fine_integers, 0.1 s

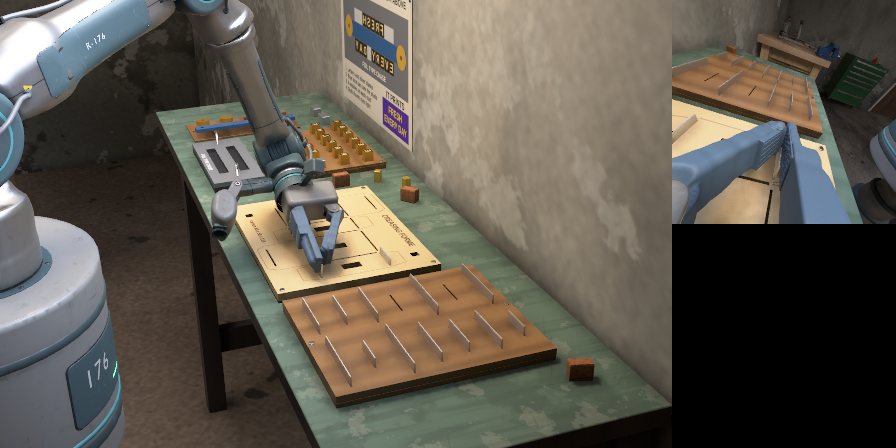R 401 302 25, 37 -85 -36, -91 -41 4, 1. Base. Camera 586 -912 651, -12 90 -42, 99 11 -3
40145,30228,2530,18394,-11513,12219,64,0,0,0

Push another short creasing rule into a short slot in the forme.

40124,29974,2273,18299,-11391,12453,0,0,1,-1
